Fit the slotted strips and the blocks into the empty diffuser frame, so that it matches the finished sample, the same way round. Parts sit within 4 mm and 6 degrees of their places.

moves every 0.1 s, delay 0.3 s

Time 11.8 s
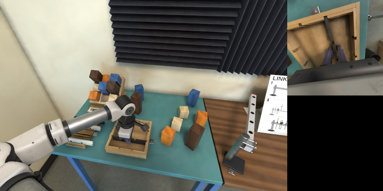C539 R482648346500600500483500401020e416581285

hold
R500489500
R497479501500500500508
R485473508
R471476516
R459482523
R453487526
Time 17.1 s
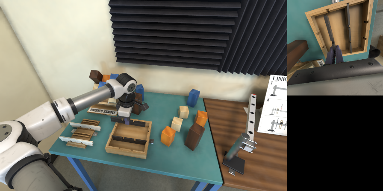C539 R483633360494600501483500401005e422573296

hold
hold
hold
hold
hold
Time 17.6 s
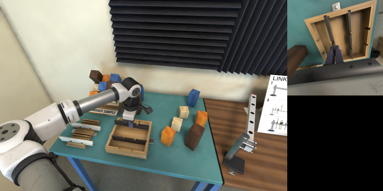C539 R484636360494600500483500401005e423574296

R500502499
R501504499501500500500
R501506499
R501506500
R501505500
R502503500
R502504500500500498500
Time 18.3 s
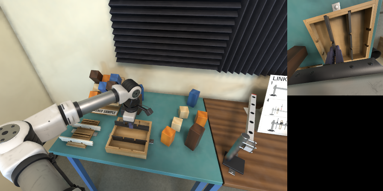C539 R485638359494600501483500401005e423575296

R501505500499500497500
R500507500499500496500
R500508500499500497500
hold
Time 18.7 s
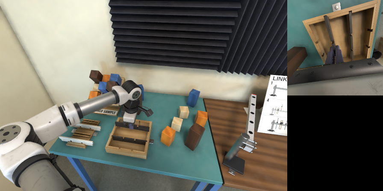C539 R485640360497600501483500401005e422577296

hold
hold
R500507500
R500512500
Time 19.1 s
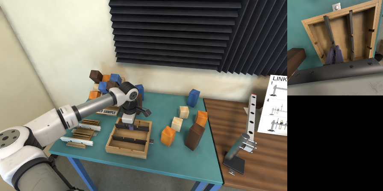C539 R485641359500600500483500401005e422579295

R500514499
R500512499
R500513499
R500514499
hold
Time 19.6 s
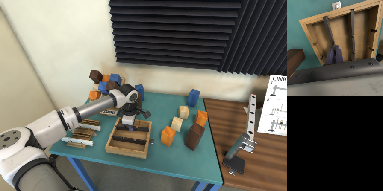C539 R485644360500600501483501401006e421580295

hold
R500504500500500503500
R499496500501500506500
R499488500501500511500
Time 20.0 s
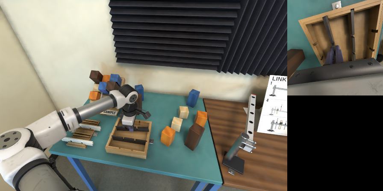C539 R485645360500600501483501401006e421581295

R498481500502500513500
R499480501502500512500
R499484501501500509500
R500491500
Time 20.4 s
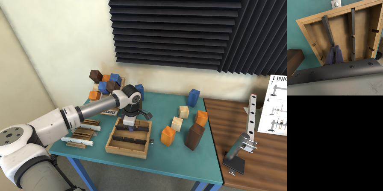C539 R485643359490599502483500402006e424574298

hold
R500500500
hold
hold
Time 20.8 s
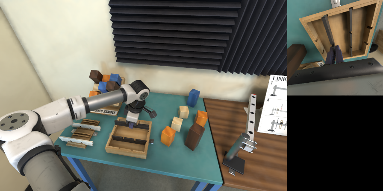C539 R484637360480598503483500402006e426570301

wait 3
R499503500501500503500
R498506500501500505500
R498506500
R499504500
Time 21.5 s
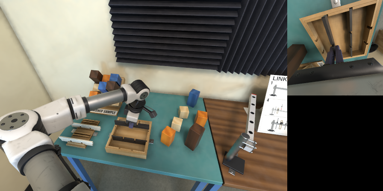C539 R484637360480598503483500401006e427570301

R500504500
R500505500
R501505500
R502504500
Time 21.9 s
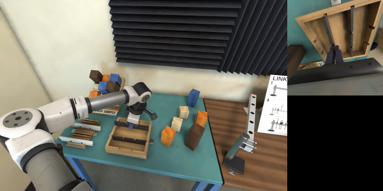C539 R484639360476597504483500401006e428570302

R503504500500500499500
R501505500500500497500
R500507500499500496500
R500507500499500496500
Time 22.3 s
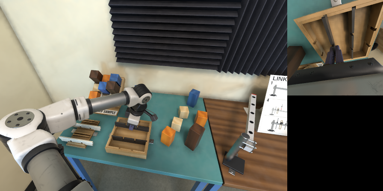C539 R484641360476597504483500401006e428571302

hold
hold
R500500500
hold
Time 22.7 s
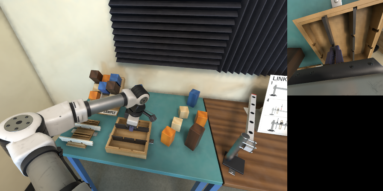C539 R484644360481598503483500401006e426573301

hold
R500506500
R499511500
R499513500
R500510500
R500507500
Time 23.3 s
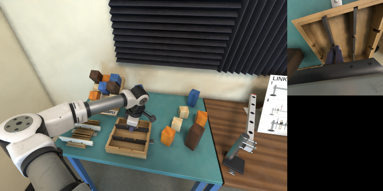C539 R484645360480598503483500401006e426573301

R500505500
R500503500
hold
hold
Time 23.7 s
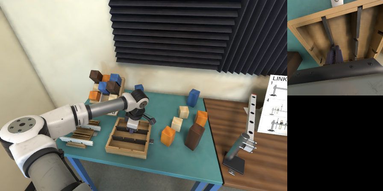C539 R484649360480598503483500401006e427576301

R500501499500500499515
hold
hold
hold
hold
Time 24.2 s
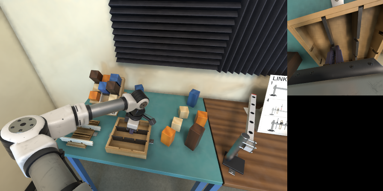C539 R484649360480598503483500401006e427576301

R500500500500500500500
hold
hold
R500490500e498499498
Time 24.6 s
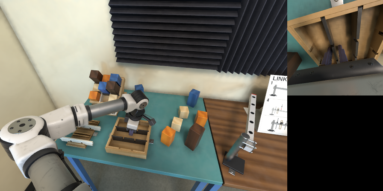C539 R484650360480598503483500401021e426576301

R497480501500500500508
R485474502500500499500
R470475504500500498500
R457479505499500497500
R450484506499500495500
R447489506499500495500
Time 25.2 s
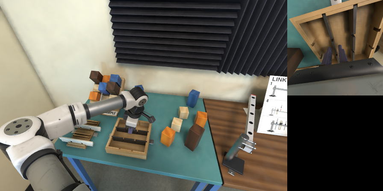C539 R482644360481598503483500402021e425575299

R446491507499500495500
R447492507499500495500e488506476
R447492507499500494500
R446493506500500495500
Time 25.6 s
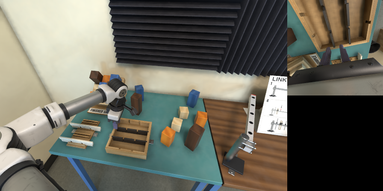C539 R461637362488599502483500402029e417572285

R446493506500500495500
R448496506500500496500
R452500506499500497500
R467507504
